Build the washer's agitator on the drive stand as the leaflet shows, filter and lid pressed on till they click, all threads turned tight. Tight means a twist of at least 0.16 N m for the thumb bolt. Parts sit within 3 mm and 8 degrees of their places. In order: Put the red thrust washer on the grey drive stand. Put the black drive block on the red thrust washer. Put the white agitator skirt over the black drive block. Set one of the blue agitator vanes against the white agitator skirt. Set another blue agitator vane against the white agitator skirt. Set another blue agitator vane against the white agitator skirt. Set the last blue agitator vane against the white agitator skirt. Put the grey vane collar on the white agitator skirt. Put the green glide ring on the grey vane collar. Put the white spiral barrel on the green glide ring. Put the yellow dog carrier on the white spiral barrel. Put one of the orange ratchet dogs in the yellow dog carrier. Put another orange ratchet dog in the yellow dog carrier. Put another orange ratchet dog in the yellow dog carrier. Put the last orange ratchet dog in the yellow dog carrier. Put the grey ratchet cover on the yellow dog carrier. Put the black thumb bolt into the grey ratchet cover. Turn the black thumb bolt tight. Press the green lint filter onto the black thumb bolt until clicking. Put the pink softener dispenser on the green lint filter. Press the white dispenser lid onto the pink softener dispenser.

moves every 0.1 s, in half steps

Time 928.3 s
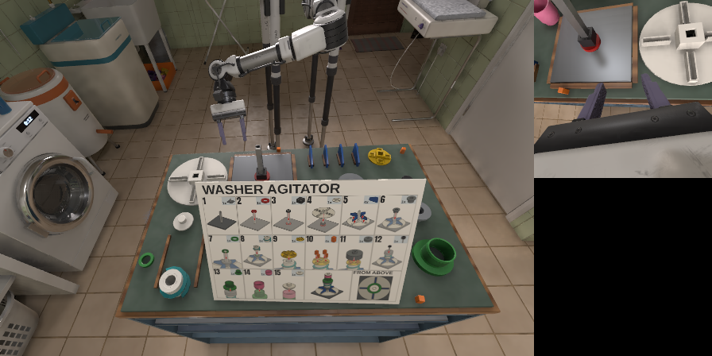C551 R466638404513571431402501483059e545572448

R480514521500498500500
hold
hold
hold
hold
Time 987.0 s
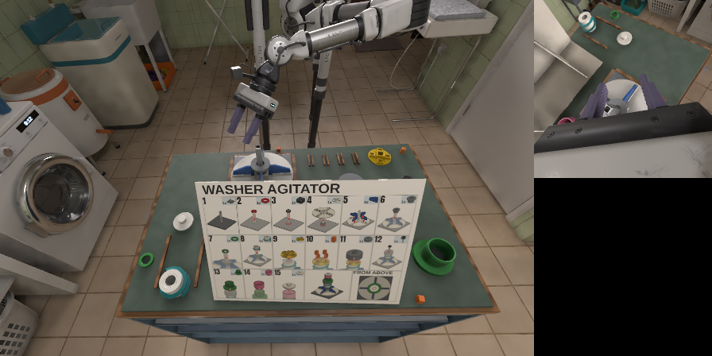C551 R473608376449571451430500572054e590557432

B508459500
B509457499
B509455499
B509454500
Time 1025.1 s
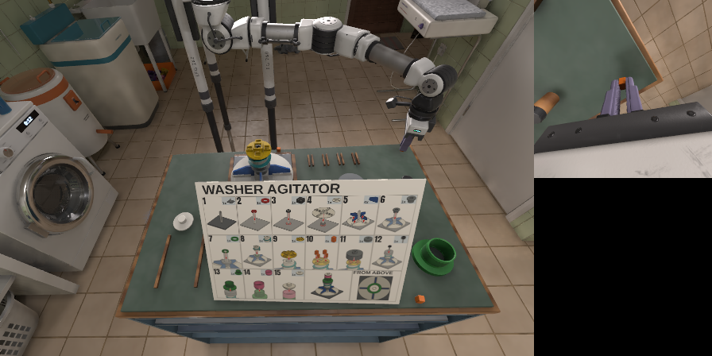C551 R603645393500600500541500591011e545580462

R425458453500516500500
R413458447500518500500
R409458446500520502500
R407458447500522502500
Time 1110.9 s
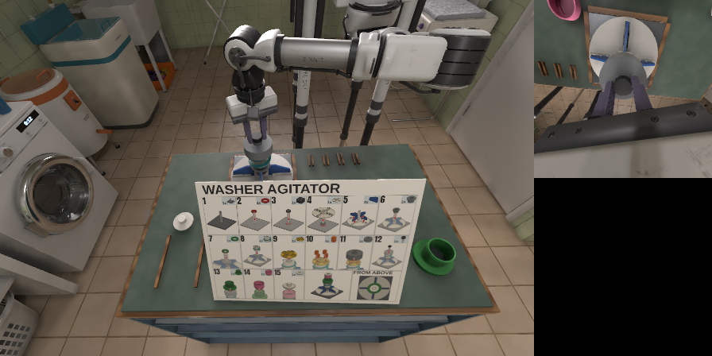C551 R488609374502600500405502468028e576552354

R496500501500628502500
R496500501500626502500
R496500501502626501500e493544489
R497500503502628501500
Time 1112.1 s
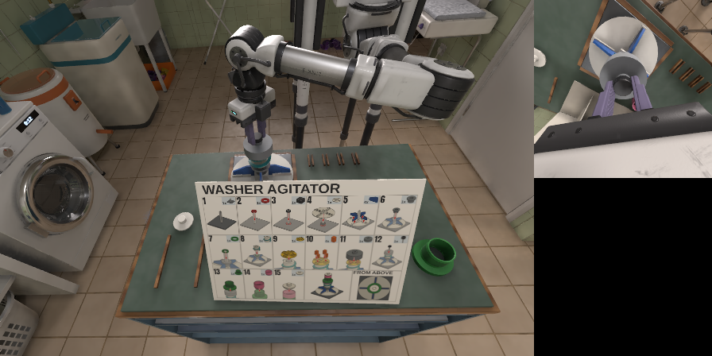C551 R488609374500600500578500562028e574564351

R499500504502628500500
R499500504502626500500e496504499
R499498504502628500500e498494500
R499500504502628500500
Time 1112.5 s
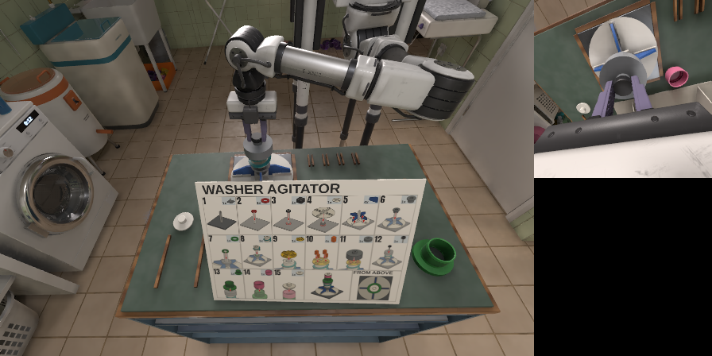C551 R488609374500600501598500478028e575563351

R499500504502628500500e498496500
R499500504502626500500e500490502
R500500502502626500500
R500500502500628500500
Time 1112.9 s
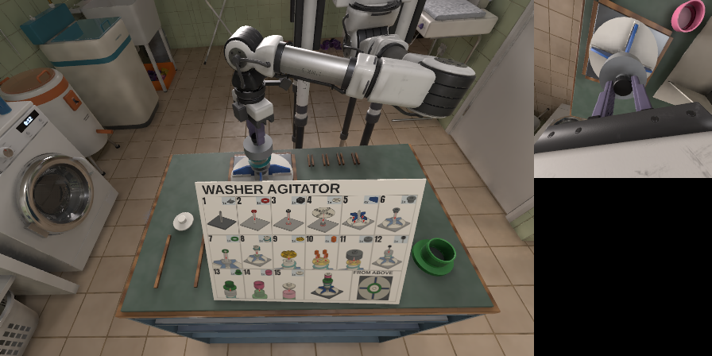C551 R488609374501600501544500410028e574563352

R500500502500620500500
R499500502500578500500
R499500502500532500500
hold
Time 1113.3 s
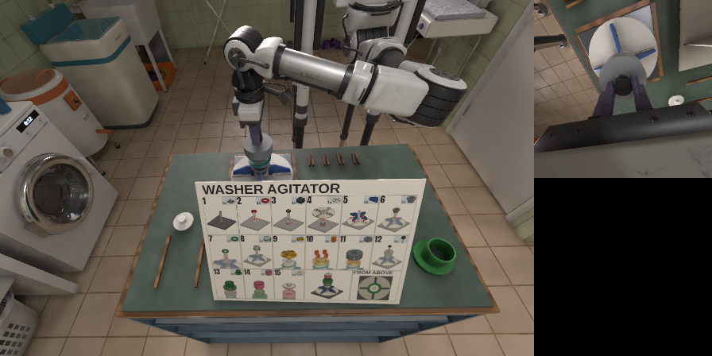C551 R488609374501600500489500401028e573567351

hold
R500500502500500500514
hold
hold
hold
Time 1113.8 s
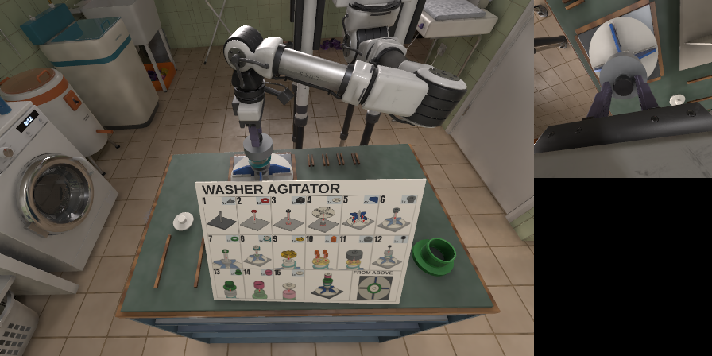C551 R488609374501600500488500401042e573567351

hold
hold
R500500500500490500500
R500498500500450500500
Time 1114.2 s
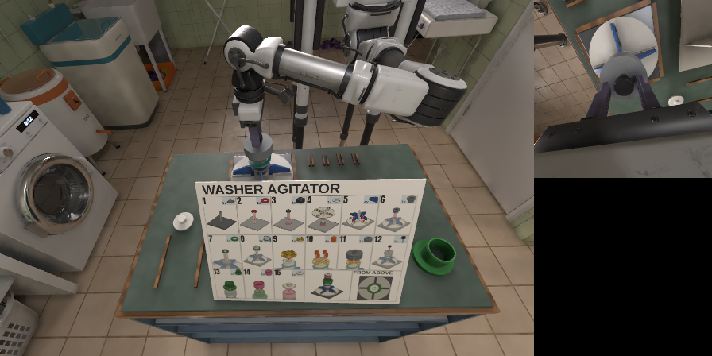C551 R488609374501600500493500400042e573567351

R500500500500404500500
R500500502500378500500
R500500502500374500500
R498500500500374500500
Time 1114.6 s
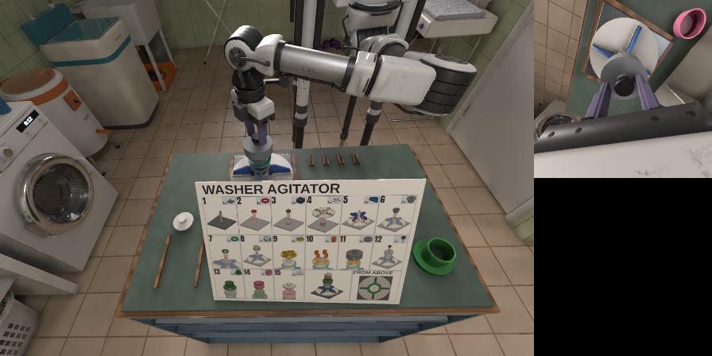C551 R488609375501600501569500428042e574562352

R498500500500372500500
R499500502500372500500
R499500502500374500500
R500500500500374500500
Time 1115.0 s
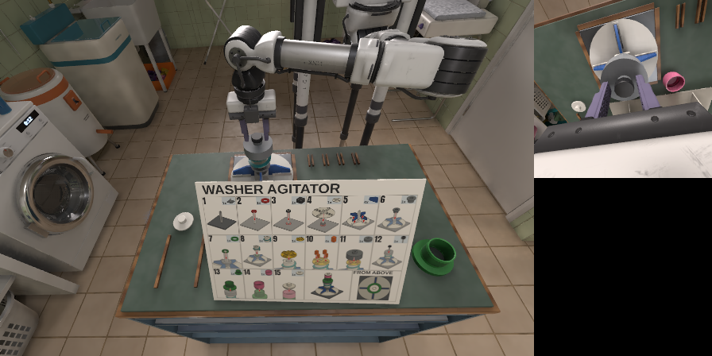C551 R488609375501600501600499509042e575554354

R500500498500372500500
R500500500500372500500e503488503
R498500500500374500500
R498500499500374500500e500506498
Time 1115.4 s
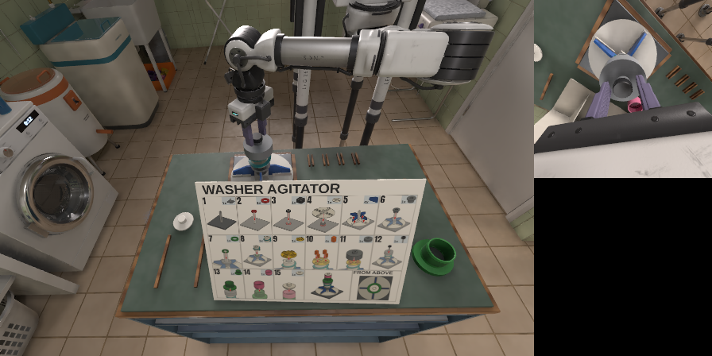C551 R488609375501600501555499583042e576549355

R500500498500372500500e502502500
R500500500500372500500e504502499
R500500498500374500500e500498500
R500500498500374500500e500506498
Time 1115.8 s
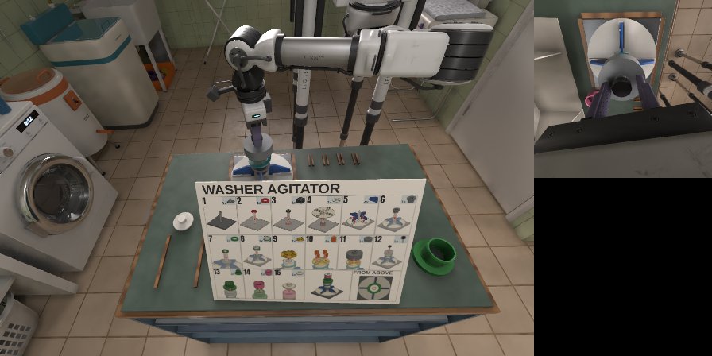C551 R488609375500600501480499598042e576550355

R500500498500372498500e500504498
R501500498500372498500e499494502
R502500500500374498500e500500500
R502500500500374500500e501492504
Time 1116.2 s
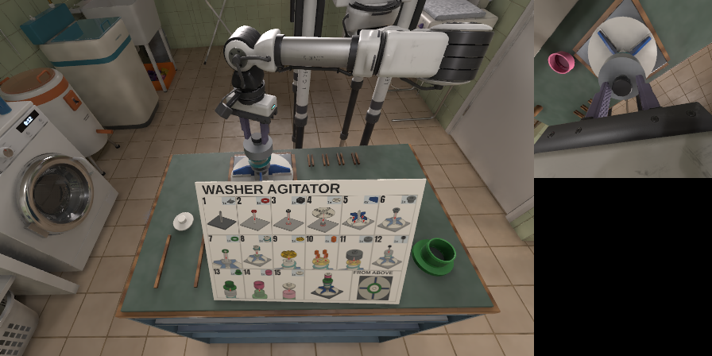C551 R488609374501600501407501536042e576550355

R500500500500374500500e500504498
R502498500498372499500e500496500
R502500500500372498500e498504499
R502500500500372498500e500498502
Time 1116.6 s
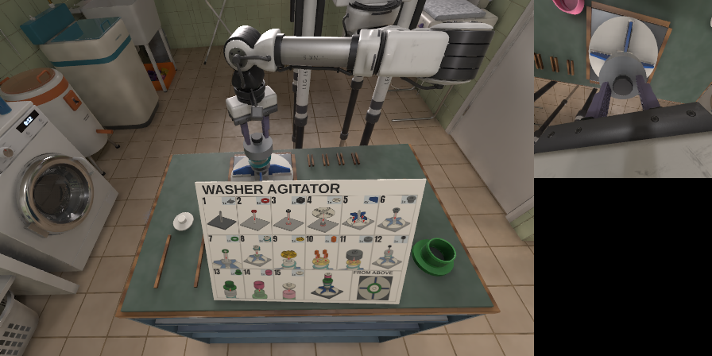C551 R488609374501600500409501459042e576549355

R500500500500382500460
R500500500500424500460
R500500502500468500460
hold
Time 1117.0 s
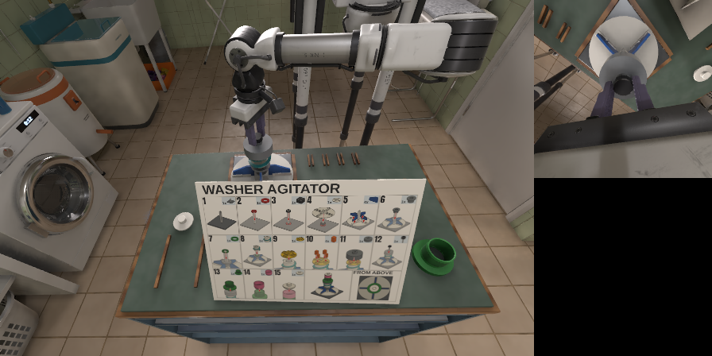C551 R488609374501600501445501416029e576547356

R500500500500500500469
hold
R500500500500508500500
R500500500500550500500
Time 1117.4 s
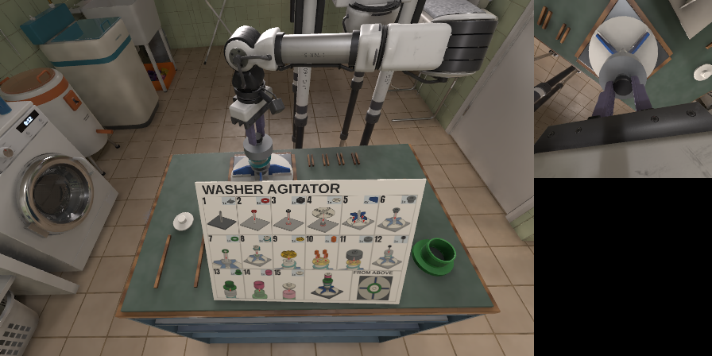C551 R488609374501600501441501419028e576547356

R500500500500596500500e494540485
R498500500500622500500
R498500500500626500500
R498500500500628502500
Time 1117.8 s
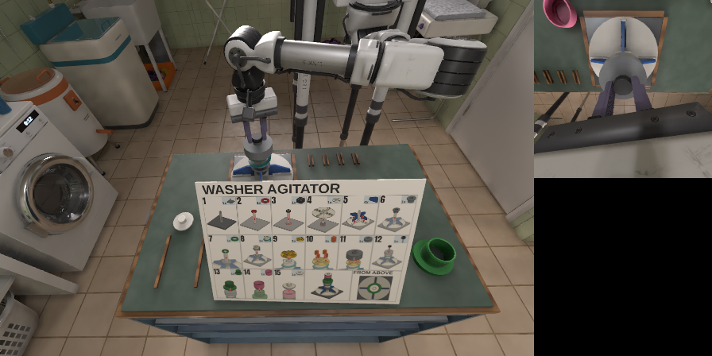C551 R488609374501600500401501490028e575554354

R496500501500628502500
R496500501502626501500
R496500501502626501500e492538492
R496500501500628502500
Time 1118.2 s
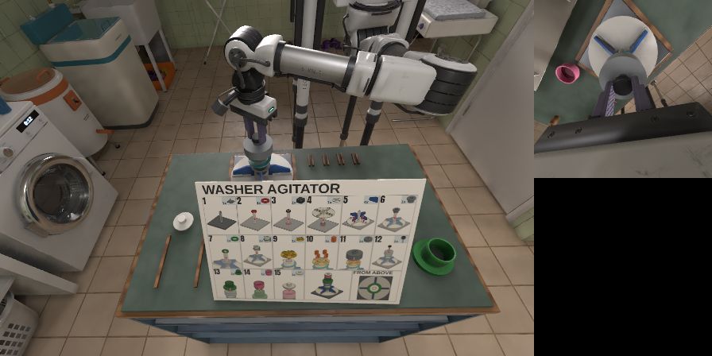C551 R488609374501600500422501563028e574561352

R494500501500628502500e500508498
R495500503500628502500
R495500503503626503500
R495500505503628503500e502502500
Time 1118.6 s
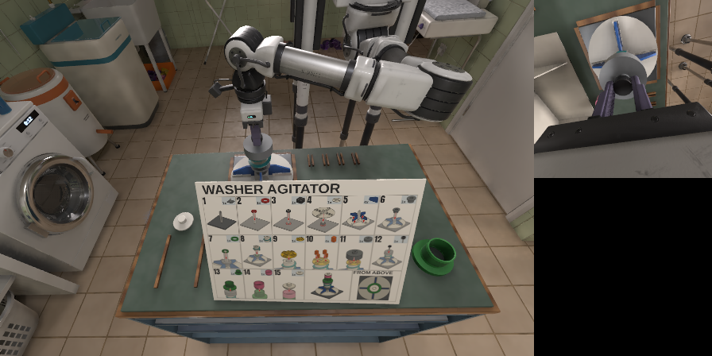C551 R488609374501600500511500599028e574564351

R495500505502628501500e502490501
R495500505502628501500
R495500505502628501500e500500500
R498500507502630501500
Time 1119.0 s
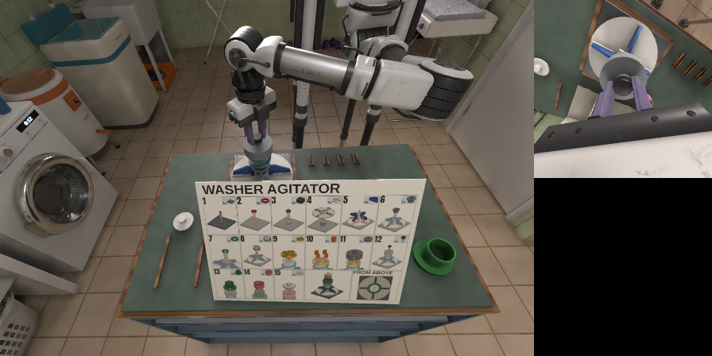C551 R488609374501600500584499554029e574564351

R499500504502630501500e498510499
R499500504502630501500e500494502
R500500500502630500500
R499500496500630502500e496506499
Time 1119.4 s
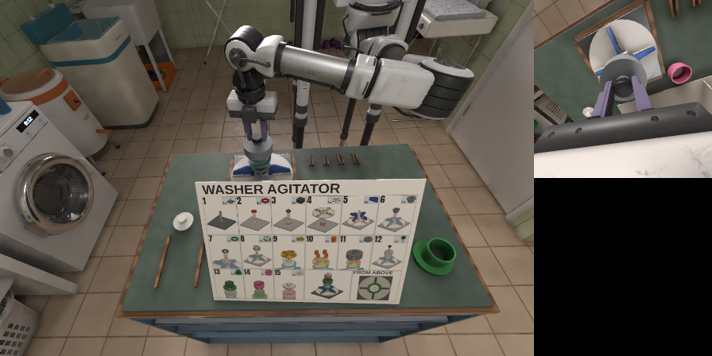C551 R489609375501600501598499479029e574563352

R498500499500630502500e500490502
R498500499500630502500
R498500500500630502500
R496500499500630502500
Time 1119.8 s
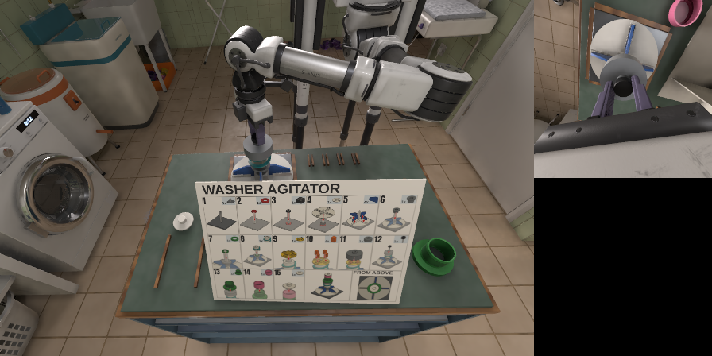C551 R489609374502600501545500411029e574565351

R496502499500622502500
R497502503500580502500
R500502502500536500500
hold
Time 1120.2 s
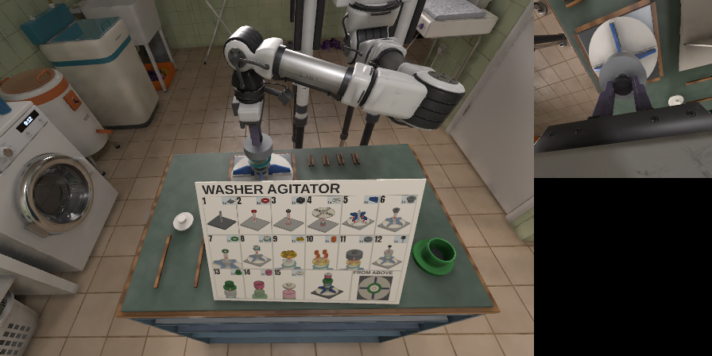C551 R488609374501600500489500401028e573569351

hold
R500502502500502500514
hold
hold
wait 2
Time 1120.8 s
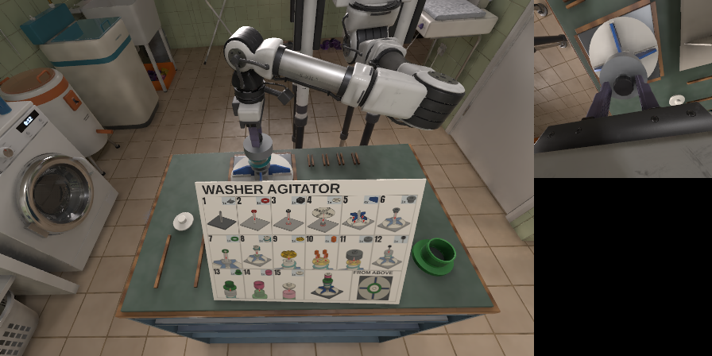C551 R488609374501600500488500401042e573569351

hold
R498498500
R498488500
R500478500
R511464503500496500500
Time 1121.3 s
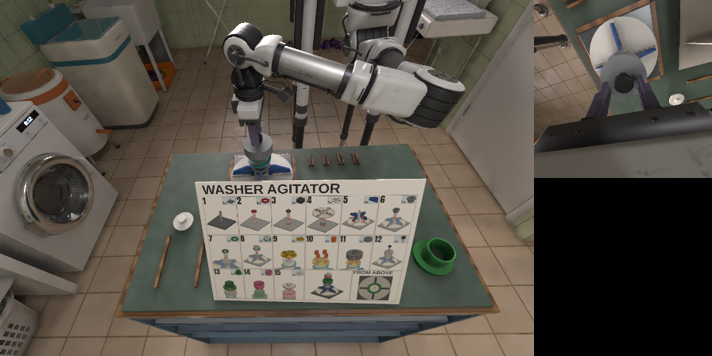C551 R488607374501600500488501401042e573567351

R525456508500490498532e520458507
R551456516501480496500e546450511
R576466523501470496500
R594478524501462494500
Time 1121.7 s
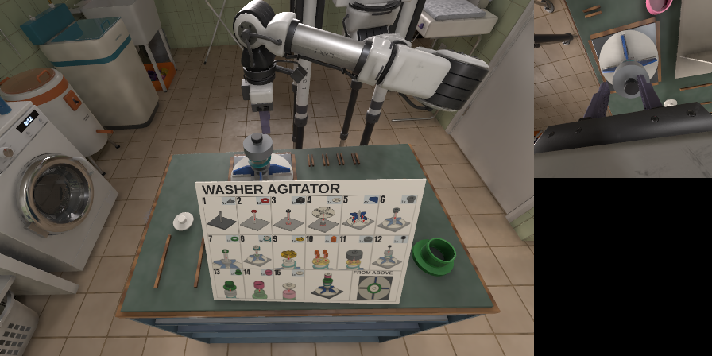C551 R495600377503600501498501400046e581560353

R606486521501456494500e603452535
R611494516502454493500e616450546
R612498514502452493500
R612504504504450493500
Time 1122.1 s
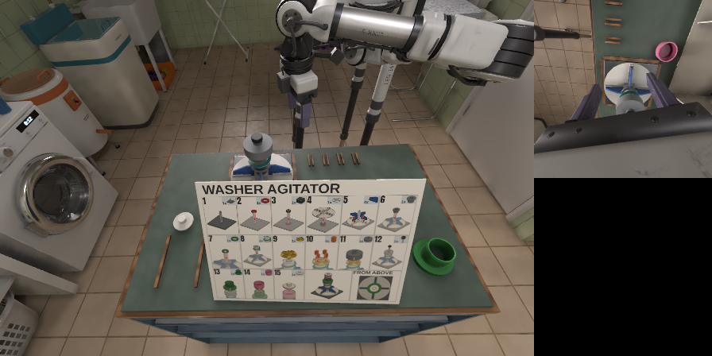C551 R519597381507600503532500405074e603552361

R612510495504448491500
R610514487504448493500
R609518482504448493500e609508576
R604522472504448493500e601482595
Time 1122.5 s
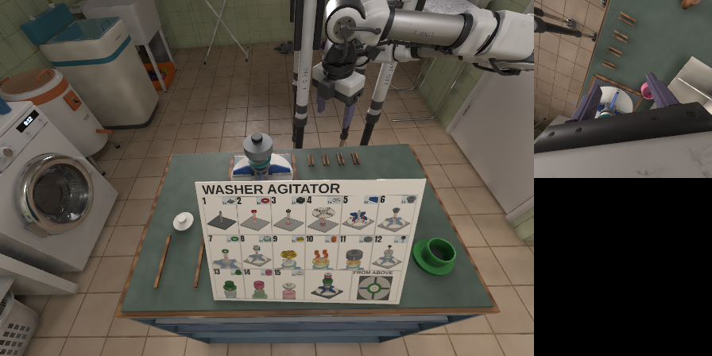C551 R542600379509599508564501423074e625555374

R601526465506446492500e587480596
R597528458507446494500e574502585
R593532451505448497500e561520572
R588534446505448495500
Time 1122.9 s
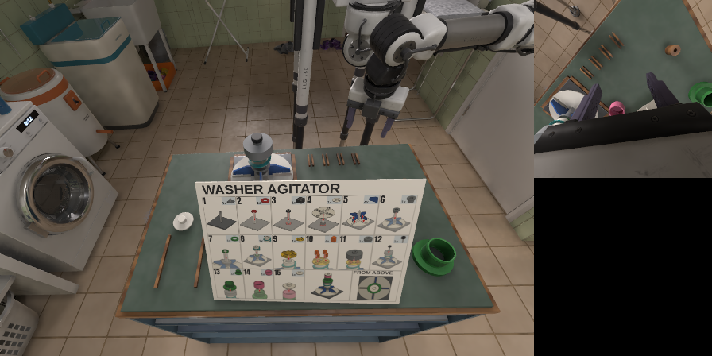C551 R561605371508598516588501452074e642554392

R580536441507448496500
R575536434507448496500
R569538428505448497500
R563538421506450499500
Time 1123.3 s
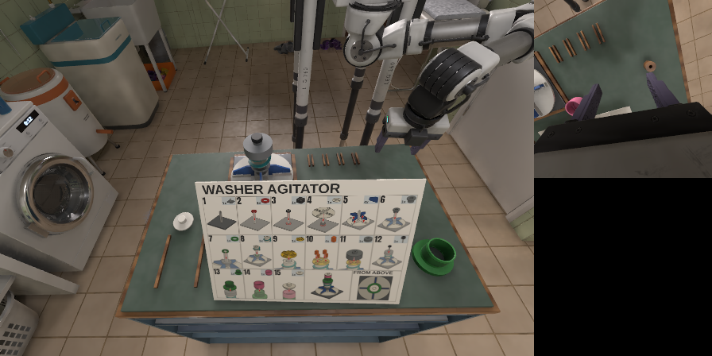C551 R577613358503597524599500488074e647559399

R558540416506450499500
R550540411506450499500
R544538409504452499500
R536536405504454501500
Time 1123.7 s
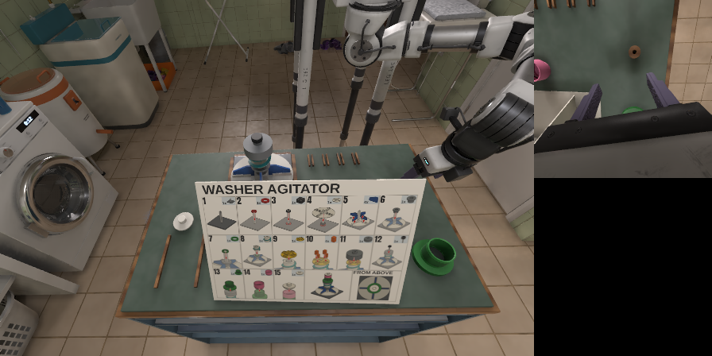C551 R587620343495596528598499519074e647564396

R529536400504454501500
R522536396504456501500
R516532395502458501500
R510530397503460503500
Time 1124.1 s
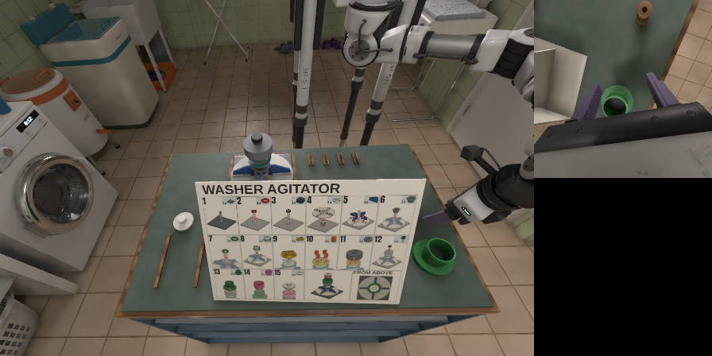C551 R594628321484595528586499552074e641569386

R503526403503462503500
R500520424500472502500
R497512447500482500500
R496504474498492500500
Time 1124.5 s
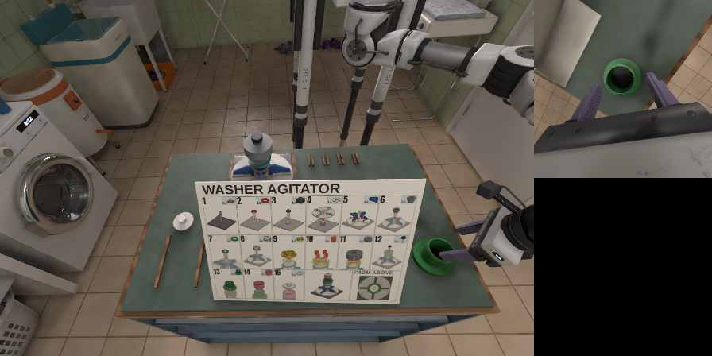C551 R595632306478594526574499568074e633573377

R496500491
R498500499
hold
hold
hold
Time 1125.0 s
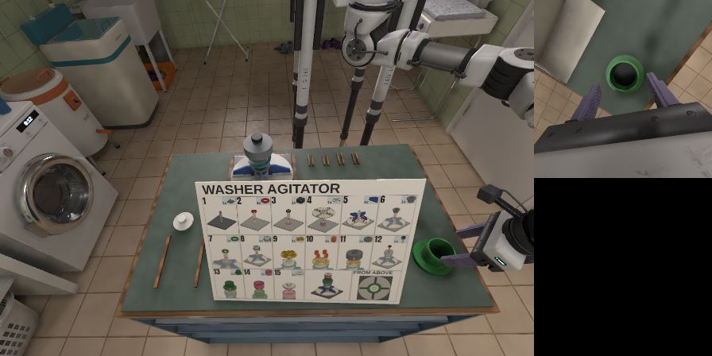C551 R594632304477594525572499569074e633574376

hold
hold
R498500499
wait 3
R500508502
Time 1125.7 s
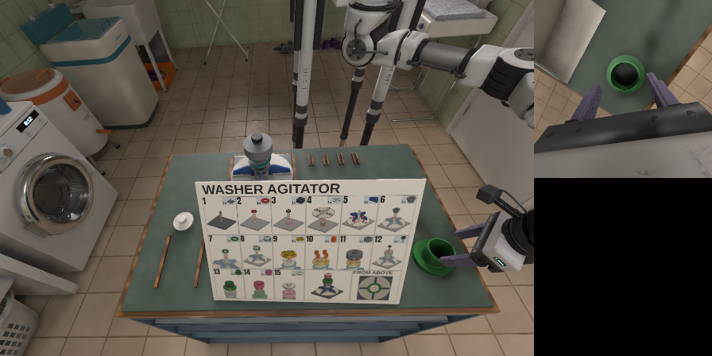C551 R594632304477594525572499569074e633574376

R499516504
R496530507500498500500e505506505
R492538510
R492540510
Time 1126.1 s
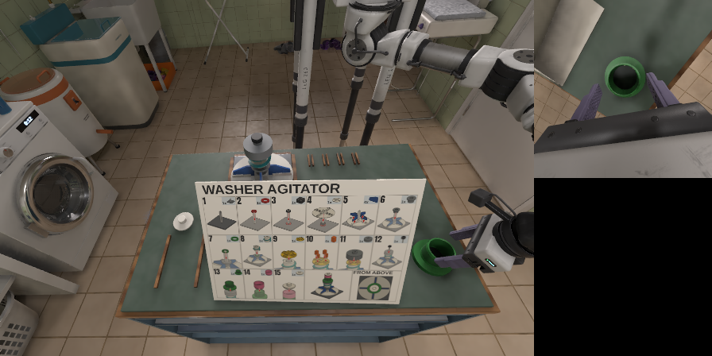C551 R593637305477594525572499570074e634575377

R492534508
R495522505
R497512505
hold
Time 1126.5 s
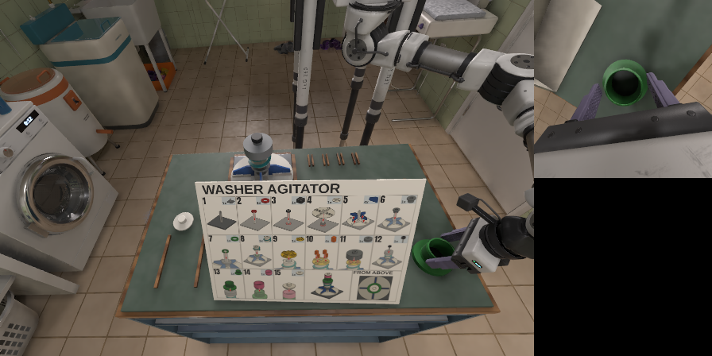C551 R592643307477594525572499570074e634578377

hold
hold
R500500500500500500460
R500500500500500500460
R500500500500500500460
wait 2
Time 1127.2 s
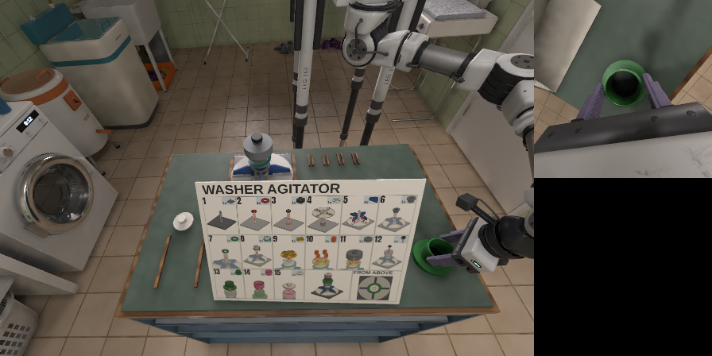C551 R592643307477594525572499570062e634578377

R500500500500500500460
R500500500500500500490
R500500500500500500490
R500500500500500500490
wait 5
R500492500
R499482504
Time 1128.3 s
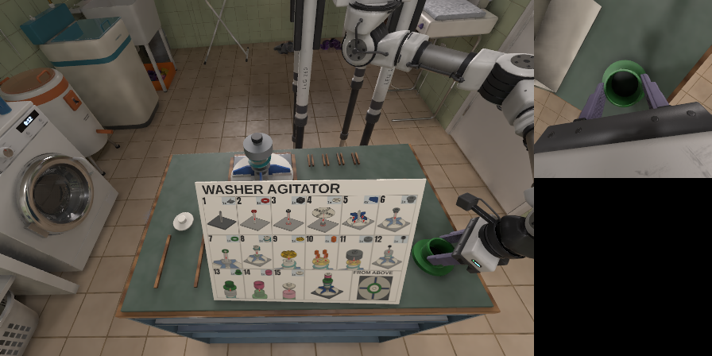C551 R592643307477594525572499570057e634578377

R498468517
R494458536
R488448561
R483442580
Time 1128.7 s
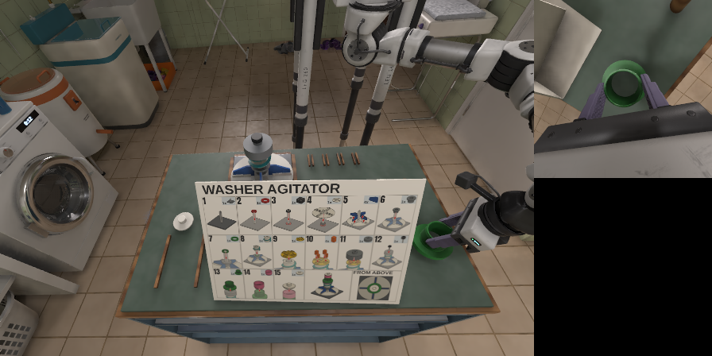C551 R590633316477594524572499570057e639573382

R479440590
R475438591
R468434588
R463430583
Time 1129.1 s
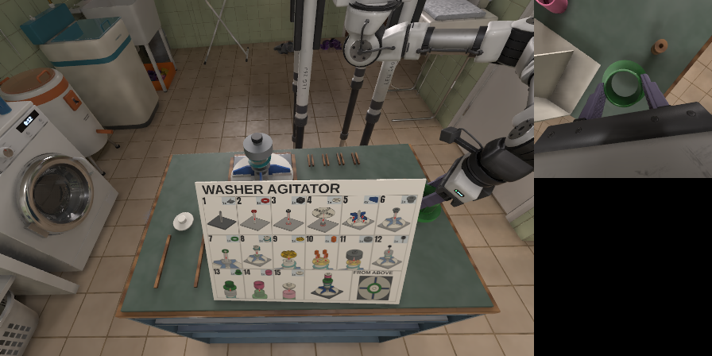C551 R585620334477594524571500570057e646566394

R457428578
R454428575e506454532
R447428571502500501500e500452525
R440428568
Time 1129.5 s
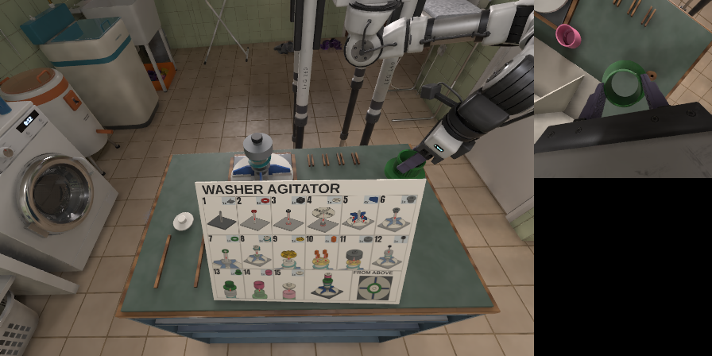C551 R575606349477594525571499570057e648556402

R433430564
R428432559
R420438552
R413444548e474486463
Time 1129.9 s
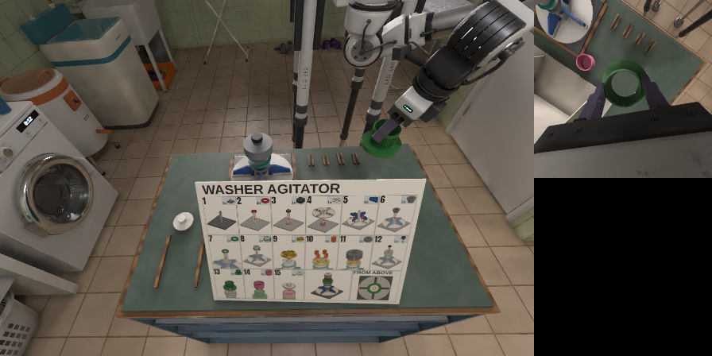C551 R560593360477594525571499570057e645548402

R406450544e467490450
R403458540e458494438
R397468535e448494430
R394476530e439504420
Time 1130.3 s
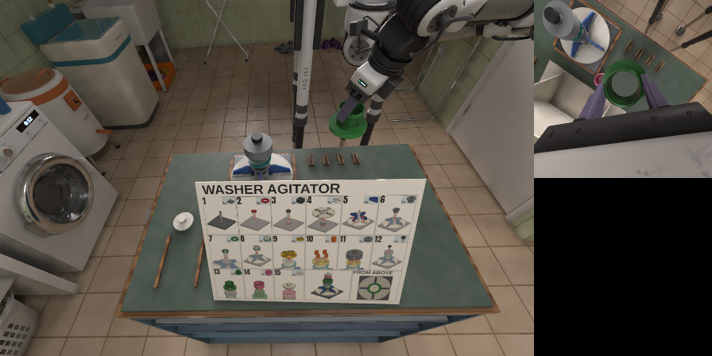C551 R543585367477594525571499570057e637546390

R391486527e429504419
R390496523e422498424
R389506519e413508422
R389512517e409506430
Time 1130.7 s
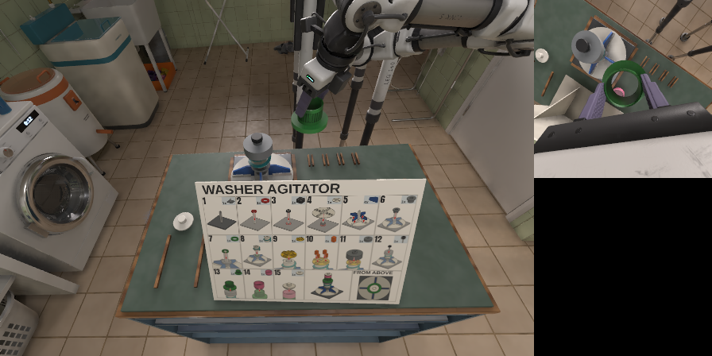C551 R518584372477594525571499570057e621547374

R388520513500500502500e405496441
R391526510e404506445
R397530509e405522447
R404532505e409524456
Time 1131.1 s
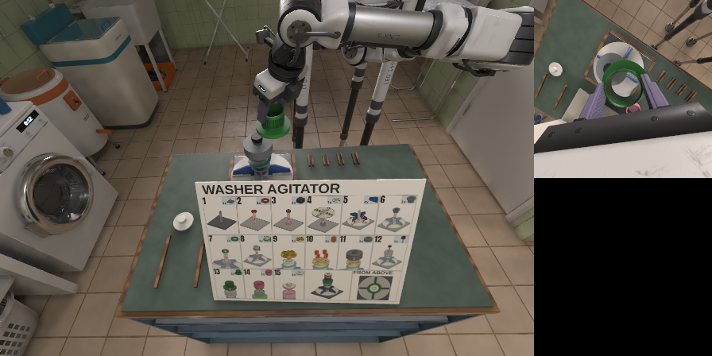C551 R496590375477594526572498570057e601548361

R427526503e432510473
R451518502e455502486
R477508499
hold
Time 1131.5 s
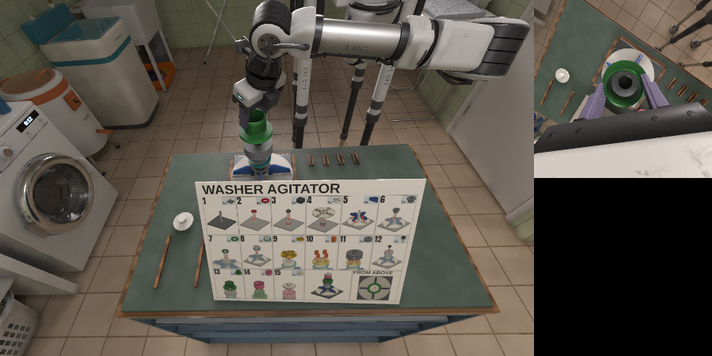C551 R487593375477594525571499570057e590550357

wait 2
R500500500
hold
R500502500
R500504500
R500510500
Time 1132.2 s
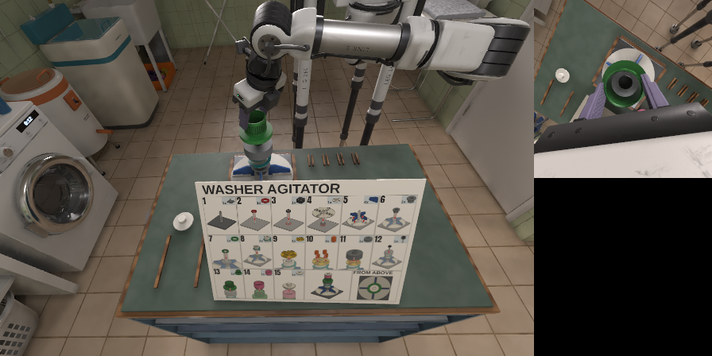C551 R487593375477594525571499570057e591550357

R500516500
R500522502
R500528500
R500530500
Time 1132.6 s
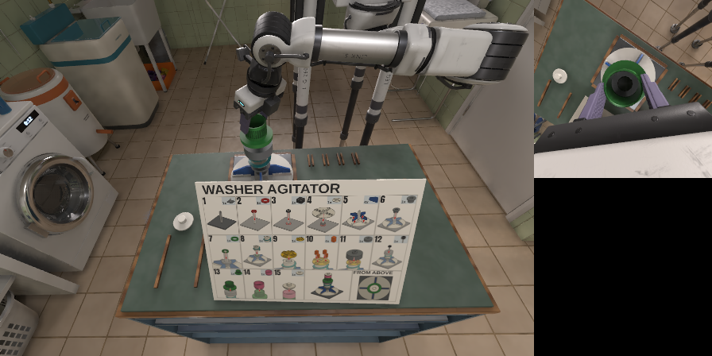C551 R487598375477594525571499570057e591552357

R500528500
R500522500
R500516500
hold
